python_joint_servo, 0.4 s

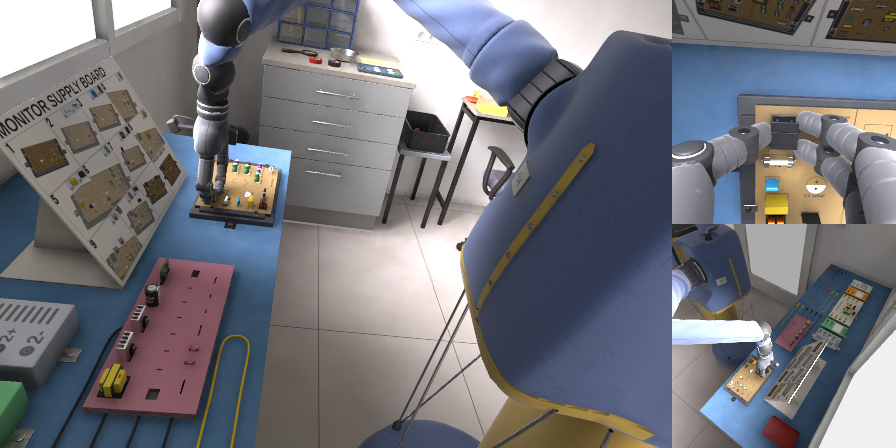R joints 119 37 -126 114 -67 11 -115, 715 -223 46, 4 -4 -100, 13 -99 5, 20, tips 0 -22 176, 15 21 178, -15 21 178. Torso joints 578. Camera 427 577 531, 0 -84 -53, -98 -11 17
arm.servo_j([2.073, 0.637, -2.192, 1.989, -1.168, 0.190, -2.004])
arm.gripper.move(0.020)
arm.move_thumb(0.000, -0.022, 0.176)
arm.move_index(0.015, 0.021, 0.178)
arm.move_middle(-0.015, 0.021, 0.178)
torso.move(0.578)

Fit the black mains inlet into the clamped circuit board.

arm.servo_j([2.095, 0.636, -2.195, 1.991, -1.169, 0.206, -2.003])
arm.gripper.move(0.026)
arm.move_thumb(0.000, -0.024, 0.176)
arm.move_index(0.015, 0.025, 0.178)
arm.move_middle(-0.015, 0.025, 0.178)
